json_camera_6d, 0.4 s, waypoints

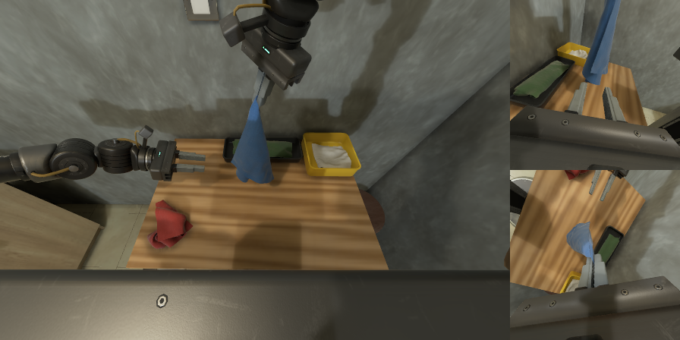R 10 -153 372, -24 42 87, -65 -74 18, 2. L -161 -20 514, 96 8 28, 10 81 -58, 30. Base. Head 0 55. Camera 603, 0 -57 -82
{"right": {"position": [0.010, -0.153, 0.372], "rotation": [-0.721, 0.524, -0.454, -0.650, -0.739, 0.179], "gripper": 0.002}, "left": {"position": [-0.161, -0.020, 0.514], "rotation": [0.268, -0.588, -0.763, 0.104, 0.805, -0.583], "gripper": 0.030}, "base": [0.000, 0.000, 0.000], "head": [0.001, 0.961]}

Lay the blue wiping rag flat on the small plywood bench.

{"right": {"position": [0.011, -0.153, 0.372], "rotation": [-0.521, 0.656, -0.547, -0.809, -0.584, 0.070], "gripper": 0.002}, "left": {"position": [-0.141, -0.013, 0.518], "rotation": [0.197, -0.581, -0.790, 0.047, 0.810, -0.584], "gripper": 0.030}, "base": [0.000, 0.000, 0.000], "head": [0.001, 0.961]}
